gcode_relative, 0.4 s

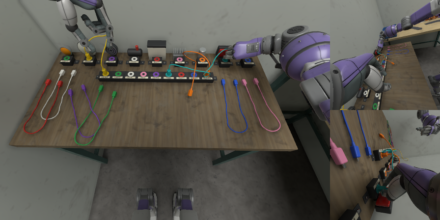R 666 -288 48, 65 24 -72, -25 96 9, 0, tips 14 38 123, 16 60 125, 6 45 63, -10 43 56. L 449 159 266, -23 -10 -97, -41 91 0, 14, tips 15 -26 124, 15 -67 126, 6 -44 75, -10 -40 66. Base. Head 0 62. Camera 153 1 483, 47 0 -88, 0 -100 0

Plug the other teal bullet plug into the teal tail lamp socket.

T1 G91 G1 X-2.0 Y-2.6 Z-0.8 A0.4 B-0.1 C-0.1 S0.0
T1 M100 (thumb) -1.3 -0.2 1.0
T2 G91 G1 X0.0 Y0.0 Z0.0 A0.0 B0.0 C0.0 S14.6
